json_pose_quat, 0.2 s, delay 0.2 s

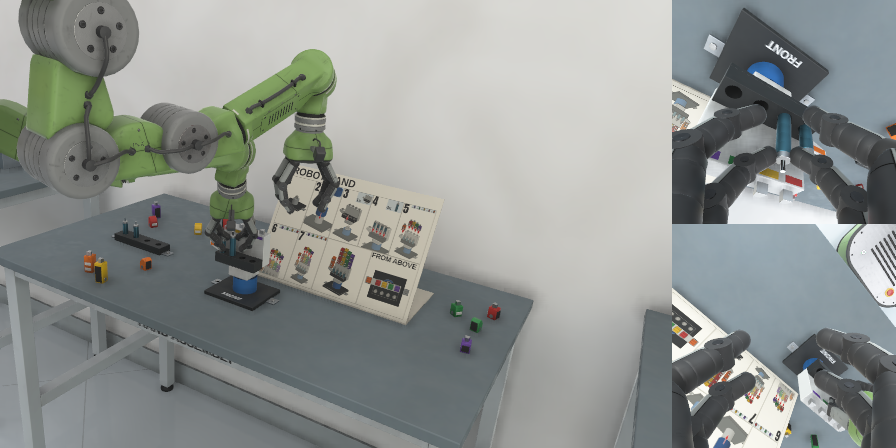R 517 -285 1050, 0 0 -100, -76 65 0, 48, tips 19 -32 146, 18 32 147, -18 32 147, -18 -32 146. L 528 -96 911, 32 22 -92, -60 80 -1, 26, tips 18 21 147, 18 -21 147, -18 -12 148, -18 12 148. Base. Camera -448 -895 1442, 82 45 -35, 51 -86 9
{"right": {"position": [0.517, -0.285, 1.050], "rotation": [0.001, -0.420, 0.908, 0.000], "gripper": 0.048, "thumb": [0.019, -0.032, 0.146], "index": [0.018, 0.032, 0.147], "middle": [-0.018, 0.032, 0.147], "ring": [-0.018, -0.032, 0.146]}, "left": {"position": [0.528, -0.096, 0.911], "rotation": [0.189, -0.314, 0.929, 0.057], "gripper": 0.026, "thumb": [0.018, 0.021, 0.147], "index": [0.018, -0.021, 0.147], "middle": [-0.018, -0.012, 0.148], "ring": [-0.018, 0.012, 0.148]}, "base": [0.000, 0.000, 0.000]}

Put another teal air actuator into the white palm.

{"right": {"thumb": [0.018, -0.031, 0.147], "ring": [-0.018, -0.031, 0.146]}, "left": {"position": [0.528, -0.097, 0.908], "middle": [-0.018, 0.004, 0.141], "ring": [-0.018, -0.004, 0.141]}}
